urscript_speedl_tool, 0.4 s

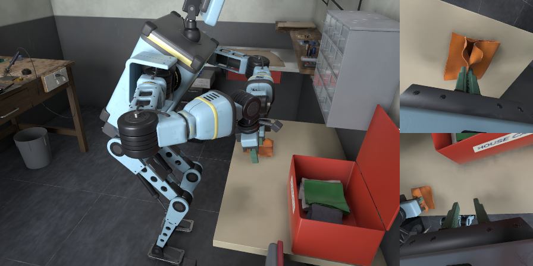R 182 530 803, 26 95 19, -16 24 -96, 34. L 254 624 1049, 21 93 31, 21 -35 92, 3. Base. Camera 672, 0 49 87, 100 0 0

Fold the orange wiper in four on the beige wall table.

speedl(in_tool([0.000, 0.000, 0.000, 0.00, 0.00, 0.00]), a=5) # right
rq_move(177) # right
speedl(in_tool([0.003, -0.032, 0.020, -0.08, 0.00, 0.01]), a=5) # left
rq_move(254) # left
set_base([0.000, 0.000, 0.000])
